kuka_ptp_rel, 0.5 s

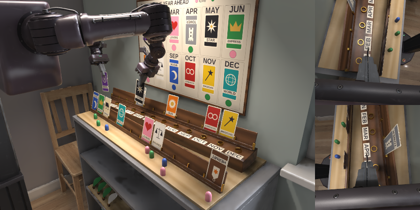R joints 96 32 -105 83 -54 29 -120, 547 -33 1117, -7 53 -84, 100 0 -8, 0. L joints 105 51 -121 71 -66 47 -155, 546 301 1117, -8 -53 -84, -100 0 9, 0. Torso joints 892. Base. Camera -184 -897 1428, 65 67 -36, 71 -71 -2

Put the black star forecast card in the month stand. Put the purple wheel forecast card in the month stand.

R: PTP_REL {A1 -0.37, A2 -2.43, A3 -0.98, A4 -4.82, A5 0.11, A6 1.88, A7 -1.85}
L: PTP_REL {A1 -1.47, A2 -3.93, A3 -1.03, A4 -5.68, A5 0.55, A6 2.59, A7 -1.28}
SET_base({forward 0.0, left 0.6, turn_left 0.05})
